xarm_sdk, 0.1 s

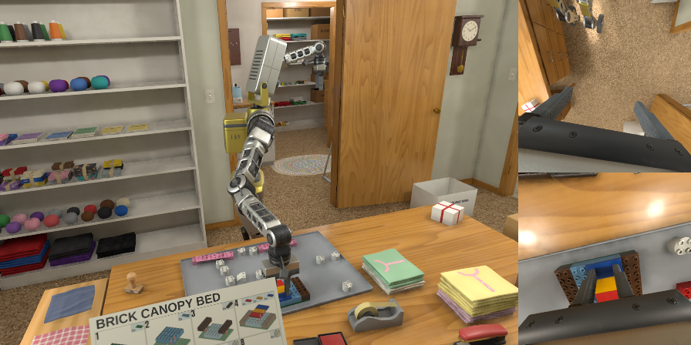R 90 -722 53, 1 0 -100, -95 -30 0, 30. L 385 338 568, 0 0 -100, 0 100 0, 110. Base. Camera 47 -1600 795, -1 94 -35, 100 -1 -4
right.set_servo_cartesian([89.6, -722.0, 53.1, -179.7, -0.2, -72.5])
right.set_gripper_position(234)
left.set_servo_cartesian([385.3, 337.9, 567.6, -180.0, 0.1, -179.9])
left.set_gripper_position(850)
base.move(0.0, 0.0, 0.0)

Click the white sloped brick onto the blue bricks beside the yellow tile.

right.set_servo_cartesian([88.3, -721.6, 56.4, -179.7, -0.2, -71.2])
left.set_servo_cartesian([385.5, 337.2, 567.5, -180.0, 0.0, -179.9])
base.move(-0.1, 0.0, 0.0)
